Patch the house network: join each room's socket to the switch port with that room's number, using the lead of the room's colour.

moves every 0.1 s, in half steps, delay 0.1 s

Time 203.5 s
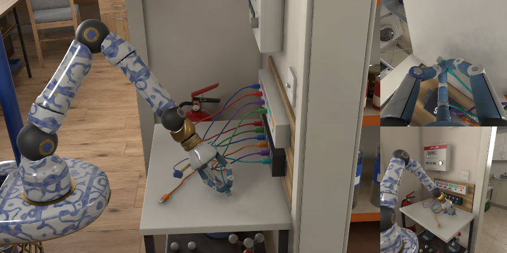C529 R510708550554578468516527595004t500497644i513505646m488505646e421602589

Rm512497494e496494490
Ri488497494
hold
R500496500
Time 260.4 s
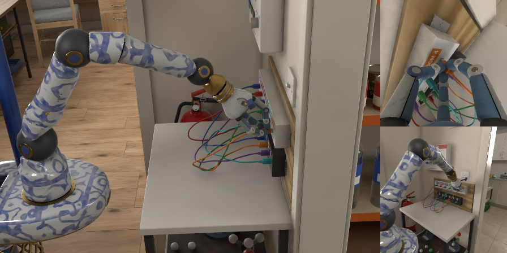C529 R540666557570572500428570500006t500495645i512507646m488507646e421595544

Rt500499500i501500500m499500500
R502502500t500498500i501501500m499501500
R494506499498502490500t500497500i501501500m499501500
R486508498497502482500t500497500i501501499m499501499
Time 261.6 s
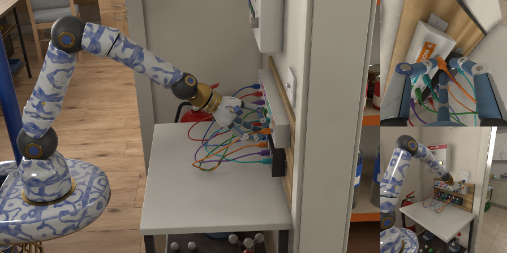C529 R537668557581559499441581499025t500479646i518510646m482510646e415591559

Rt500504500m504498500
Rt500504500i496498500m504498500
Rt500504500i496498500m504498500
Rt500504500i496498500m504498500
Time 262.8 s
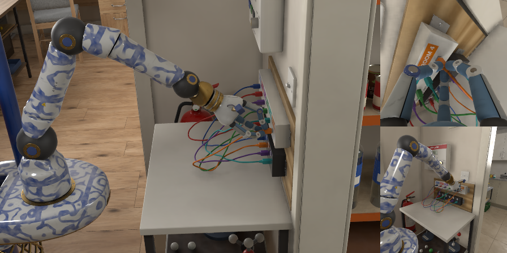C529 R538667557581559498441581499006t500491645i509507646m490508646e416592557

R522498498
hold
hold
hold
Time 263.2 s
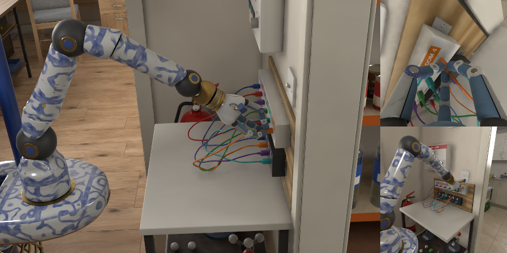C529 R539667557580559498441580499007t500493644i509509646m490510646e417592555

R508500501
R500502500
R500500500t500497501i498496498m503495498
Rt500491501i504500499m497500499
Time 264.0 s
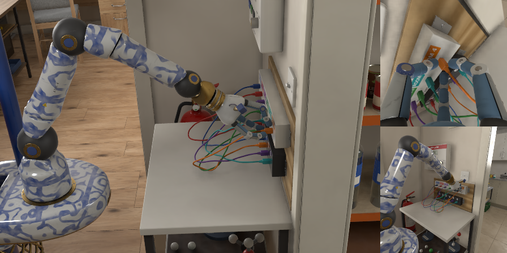C529 R539667557581559499441581499025t500479646i518511646m482511646e417592556

R484482499i501500500
R469462497500498502500
R452454492501496508500
R441454485500494512500e439482449
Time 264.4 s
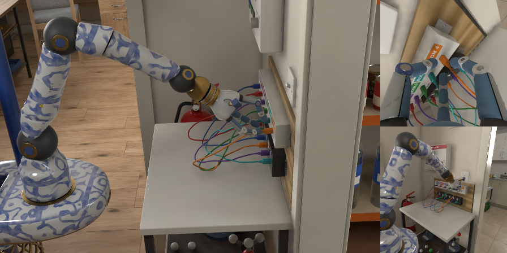C529 R534662556580560499440580499027t500479646i519511646m481511647e412590553

R437462484500494514500t500496500i503502500m497502500
R436478482501492516500t500490500i508505500m492505500
R439492475501492516500t500486500i512507500m488507499
R443498473503494516500m490506500
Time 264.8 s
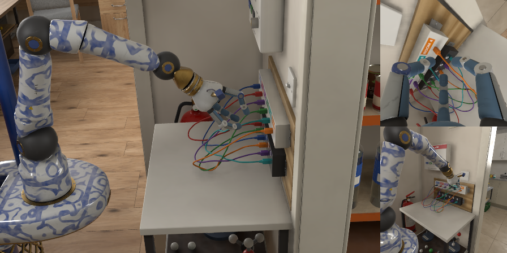C529 R520655552574568502432574496039t500472646i524514646m476514647e399586545

R434500470501492518500t500494500
R427500461499492518500e448506443
R418500458499492520500e443514424
R410500456500490522500e438528403
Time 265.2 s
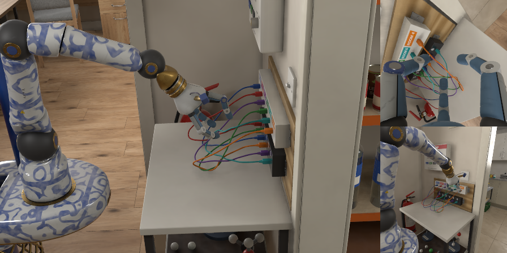C529 R505656545564576505424564492056t500464646i531518647m469518647e388586537

R405502450499492520500e434540391
R416502455501494516500e442546402
R431502464500496512500e452542427
R451504475e463530457
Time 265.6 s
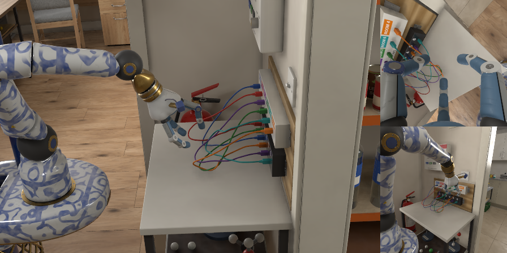C529 R486657536554584508417554487057t500464646i531518647m468518647e374593517

R467502485e472518478
R485502494e487506492
hold
R500500500
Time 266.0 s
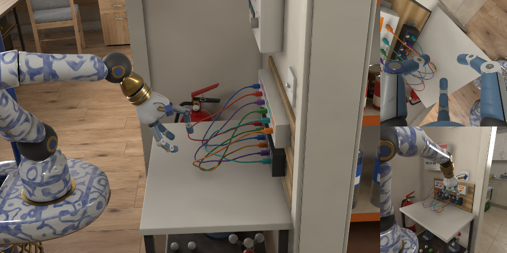C529 R480657533552585508416553487057t500464646i531518647m468518647e368598511

hold
hold
hold
hold
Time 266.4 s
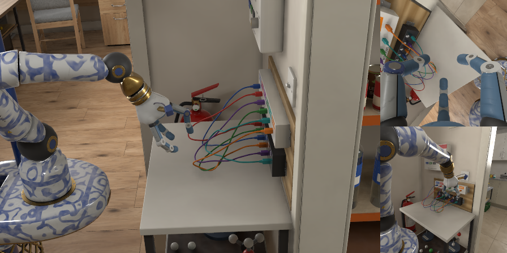C529 R480657533552585508416553487057t500464646i531518647m468518647e368598511

hold
hold
hold
hold
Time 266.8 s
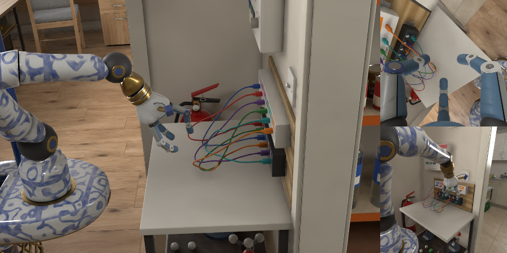C529 R480657533552585508416553487057t500464646i531518647m468518647e368598511

done
